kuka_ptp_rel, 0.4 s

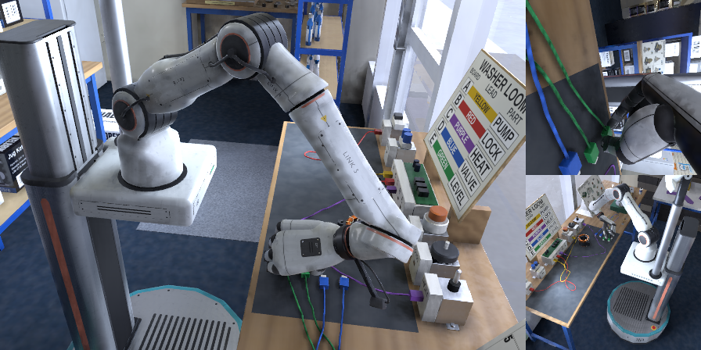R joints 27 51 87 -141 -122 -14, 414 -168 878, -23 64 -74, -96 -28 6, 3, tips 21 48 176, 23 83 178, 9 61 101, -14 57 90, -30 56 81. Torso joints 573. Base. Camera 434 -894 1555, -9 85 -52, 99 12 3

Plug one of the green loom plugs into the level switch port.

PTP_REL {A1 3.67, A2 -2.22, A3 -3.97, A4 11.51, A5 -10.31, A6 10.86}
GRIP(0.0)
SET_thumb({thumb_x -1.4, thumb_y -4.5, thumb_z 1.9})
SET_index({index_x -1.0, index_y 3.9, index_z 1.7})
SET_middle({middle_x 0.1, middle_y 0.6, middle_z -5.1})
SET_ring({ring_x -0.3, ring_y 0.9, ring_z -6.1})
SET_little({little_x -0.6, little_y 1.5, little_z -3.9})
